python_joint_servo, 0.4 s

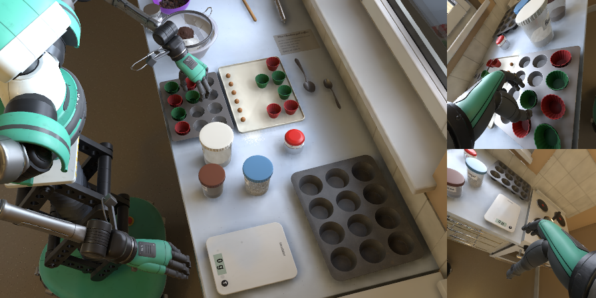R joints 27 146 -54 136 -44 13 163, 298 -435 193, 0 0 -100, 100 0 0, 96, tips 15 -12 123, 21 106 124, 4 106 125, -13 107 122, -28 104 102. L joints 34 75 -51 122 67 -44 5, 411 220 48, 0 0 -100, -77 64 0, 55, tips 15 -11 125, 24 -82 125, 6 -82 125, -9 -40 66, -21 -39 60. Torso joints 351. Base. Camera 421 -931 1338, 4 58 -82, 99 -10 -2
right.servo_j([0.476, 2.554, -0.945, 2.379, -0.771, 0.224, 2.845])
right.gripper.move(0.096)
right.move_thumb(0.015, -0.012, 0.123)
right.move_index(0.021, 0.106, 0.124)
right.move_middle(0.004, 0.106, 0.125)
right.move_ring(-0.013, 0.107, 0.122)
right.move_little(-0.028, 0.104, 0.102)
left.servo_j([0.590, 1.317, -0.896, 2.121, 1.169, -0.773, 0.084])
left.gripper.move(0.055)
left.move_thumb(0.015, -0.011, 0.125)
left.move_index(0.024, -0.082, 0.125)
left.move_middle(0.006, -0.082, 0.125)
left.move_ring(-0.009, -0.040, 0.066)
left.move_little(-0.021, -0.039, 0.060)
torso.move(0.351)
base.move(0.000, 0.000, 0.000)

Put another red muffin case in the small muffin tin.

right.servo_j([0.477, 2.554, -0.946, 2.379, -0.771, 0.225, 2.845])
left.servo_j([0.789, 1.037, -0.936, 1.856, 1.192, -0.936, -0.020])
left.gripper.move(0.058)
left.move_thumb(0.015, -0.010, 0.124)
left.move_index(0.024, -0.083, 0.125)
left.move_middle(0.006, -0.084, 0.125)
left.move_little(-0.022, -0.039, 0.060)
